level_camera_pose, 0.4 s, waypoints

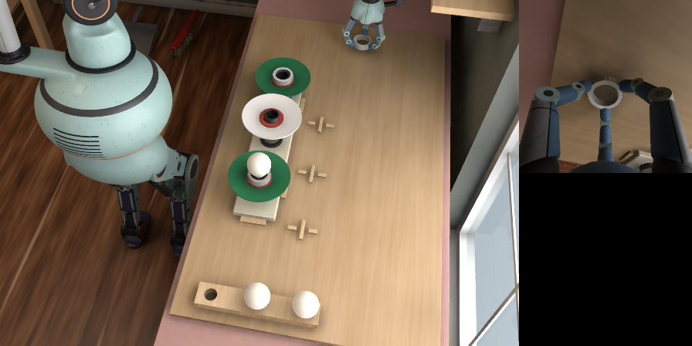R 287 1150 1300, 0 100 0, -26 0 -96, 46, tips 0 -31 146, 27 15 146, -26 15 145. Base. Camera 1187, -1 81 59, 100 1 0
R572788575500600500474500404046t500500500i500500500m500500500 B500500500

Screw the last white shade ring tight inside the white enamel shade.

R566774567500600500512500401031t500521492i473485487m526485487
